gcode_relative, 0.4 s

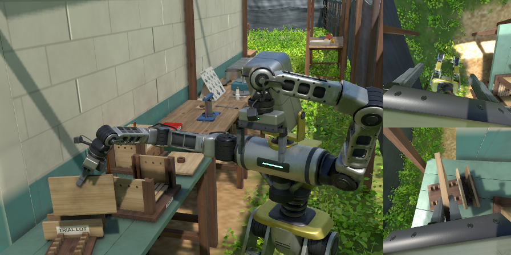R 445 -612 299, 36 -44 -82, -78 -63 0, 12. L 334 72 510, 0 0 -100, 0 -100 0, 110. Base. Camera 1220 539 906, -75 -59 -30, -61 79 -5

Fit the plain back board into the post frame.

T1 G91 G1 X-84.4 Y-32.4 Z33.7 A0.0 B0.0 C-17.7 S0.0
